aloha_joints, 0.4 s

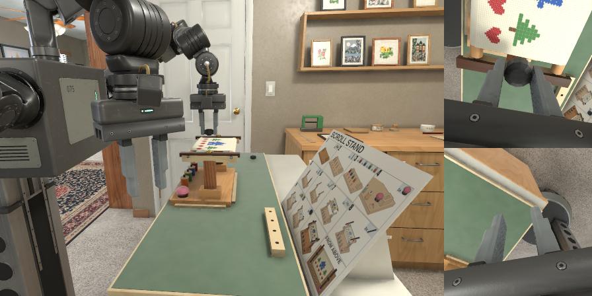R joints 145 56 -130 125 -81 28 25, 400 -401 264, 0 0 -100, -81 -59 0, 31. L joints 125 8 -110 100 -70 31 83, 492 62 257, 0 0 -100, 99 -14 0, 31. Torso joints 713. Base. Camera 493 -740 399, 5 97 -24, 100 -5 -1
[2.173, 0.136, -1.914, 1.738, -1.222, 0.542, 1.449, 0.28, 2.538, 0.977, -2.265, 2.186, -1.421, 0.484, 0.430, 0.28, 0.713, 0.000, 0.000, 0.000]

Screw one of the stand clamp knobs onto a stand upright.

[2.165, 0.046, -1.896, 1.646, -1.229, 0.563, 1.456, 0.00, 2.538, 0.977, -2.264, 2.186, -1.420, 0.484, 0.430, 0.28, 0.713, 0.000, 0.000, 0.000]
